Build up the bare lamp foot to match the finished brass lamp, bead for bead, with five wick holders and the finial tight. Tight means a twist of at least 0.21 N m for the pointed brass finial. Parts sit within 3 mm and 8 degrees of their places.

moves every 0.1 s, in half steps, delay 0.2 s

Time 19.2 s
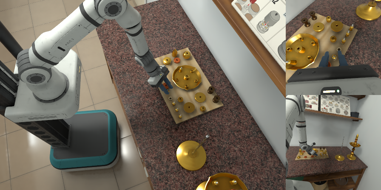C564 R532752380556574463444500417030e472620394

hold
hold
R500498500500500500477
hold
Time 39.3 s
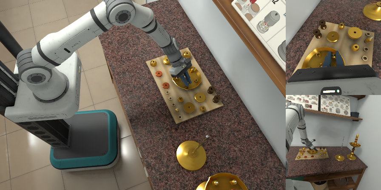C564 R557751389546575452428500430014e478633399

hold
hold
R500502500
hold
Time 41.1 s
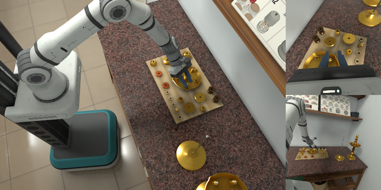C564 R554741383547575452428500430029e475625396

R455492401
R458508410
R464520424
R474530446
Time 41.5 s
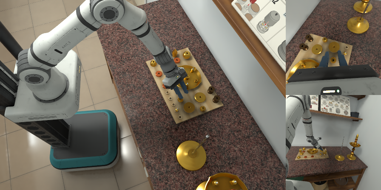C564 R546738364547574452428500430029e471616385

R483532468
R492526485
R497518494
R499510499
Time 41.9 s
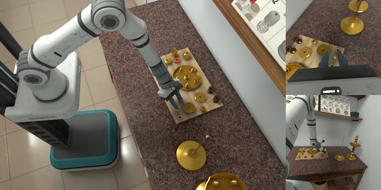C564 R541744354547575452428500430029e473617378

hold
hold
R500506500
R500516497
R500530497
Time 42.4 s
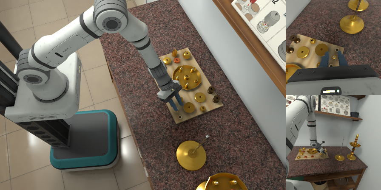C564 R541746353547574452428500430029e474618378

R500538497
R499532499
R499520499
hold
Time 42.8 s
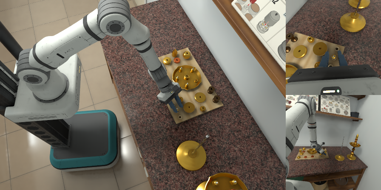C564 R541751353547574452428500430029e477623378

hold
hold
R500500500500500500478
hold
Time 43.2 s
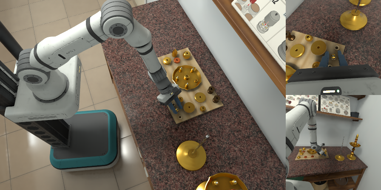C564 R541754353547574452428500430029e478625378

hold
hold
hold
hold
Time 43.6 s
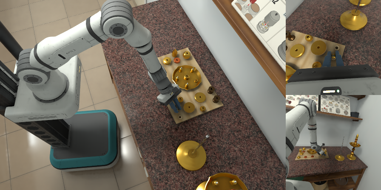C564 R541754353547574452428500430014e478625378

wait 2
R499492501
R499482501
R501464501
R506450505
R511440518
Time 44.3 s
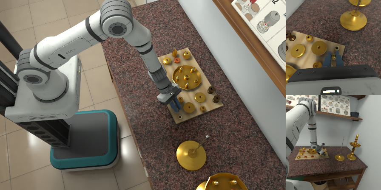C564 R541752353547574452428500430014e478623378

R521438533
R536444552
R547456568
R556472581
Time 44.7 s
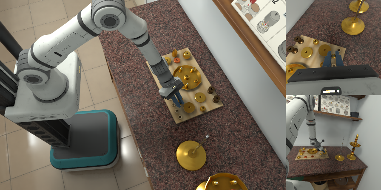C564 R543741356547574452428500430014e472616379

R560484588
R563496591
R562504590
R557514586
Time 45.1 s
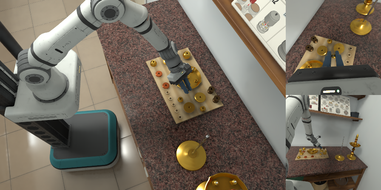C564 R554734372546575452428500431014e472617388

R554524577
R543534562
R533542547
R520544529
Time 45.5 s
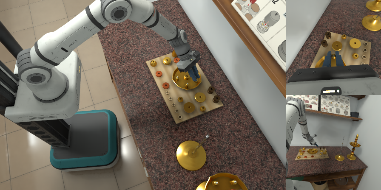C564 R566737390546575452428500431014e476628397

R510542515
R503532506
R500522500
R500512500
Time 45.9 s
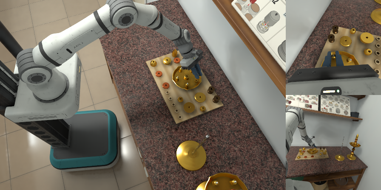C564 R571746397546575452428500430014e480639402

R500506500
hold
hold
hold
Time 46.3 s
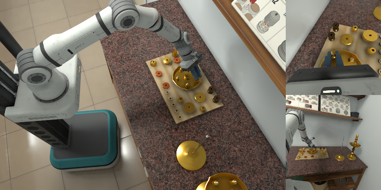C564 R571749397546575452428500430014e481642402

R499500499
R499504499
R499506499
R500508500
R500510500
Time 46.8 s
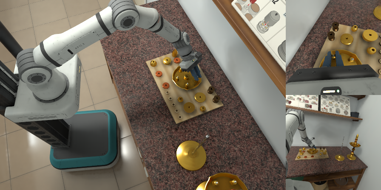C564 R571750397546575452428500430014e481642402

R500510500
R499510499
R499510499
R499508499
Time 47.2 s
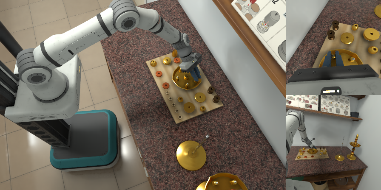C564 R571752397546575452428500430014e481643402

hold
hold
R500500500
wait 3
R500500500500500500510
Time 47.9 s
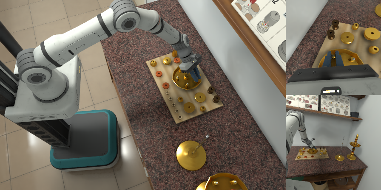C564 R571752397546575452428500430014e481644402

R500500500500500500509
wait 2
R500496500
R500492500
R500482497
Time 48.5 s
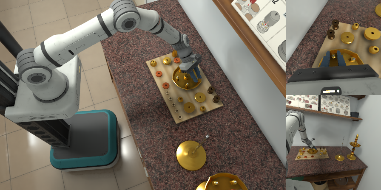C564 R571753397546575452428500430023e481644402

R500466494500502500500
R501454482500506500540
R503450465500512500540
R505456442500518500540
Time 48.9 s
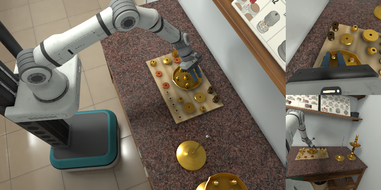C564 R571749396546575452428500431023e481641402

R507472422500524500540
R507492413500526500500
R505512421500524500500
R503524440497518500500
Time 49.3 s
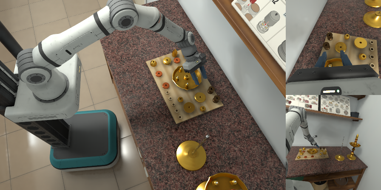C564 R572740385540575447420500440050e481637396

R503528462499514499500
R499528480500508500500
R500518492500504500500
R499510499
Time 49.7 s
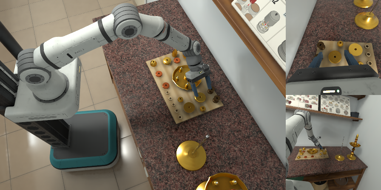C564 R573744372533574442413500451072e484642391

hold
hold
hold
R500504500
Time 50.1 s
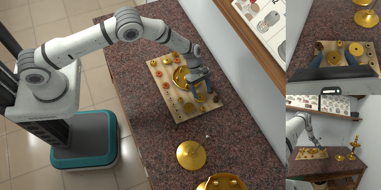C564 R573747371531574441412500453072e485644391

R500512500
R500524500
R499534499
R499538499
R500534500
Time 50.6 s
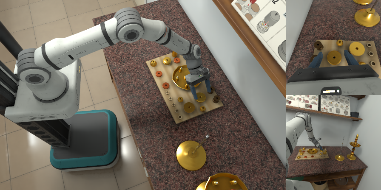C564 R573749371532574441412500453072e486646391

R499524501
R499512501
hold
hold
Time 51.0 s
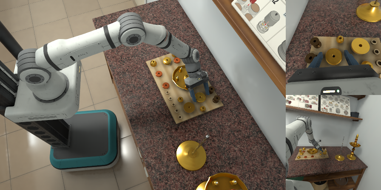C564 R573756371531574441412500453072e487651391

R500500500500500500474
hold
hold
hold
hold
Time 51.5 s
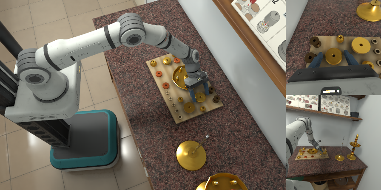C564 R573757371532574441412500453070e487651391

hold
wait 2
R500492500
R500480500
R500460497
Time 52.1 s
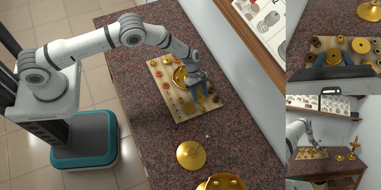C564 R573757371531574441412500453057e487651391

R498444496
R495426490
R492414482500502500500
R486404468500504500500
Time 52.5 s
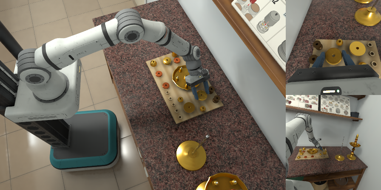C564 R572749371532574441412500453057e486646391

R481402455500504500500
R479402446500504500500
R476404440500506500500
R475406436500506500500
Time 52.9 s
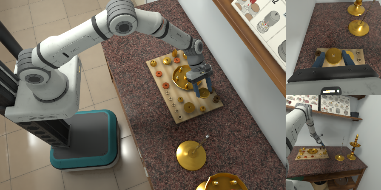C564 R569730364531575441411500454057e481631386

R475408433500506500500
R475408430499506501500
R475412430499506501500
R472414428500506500500
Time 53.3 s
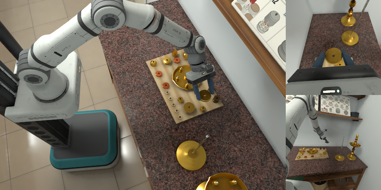C564 R564711350528575440409500458057e473616379

R472416425499506499500
R471418422499508499500
R473422420500508500500
R473426420500508500500
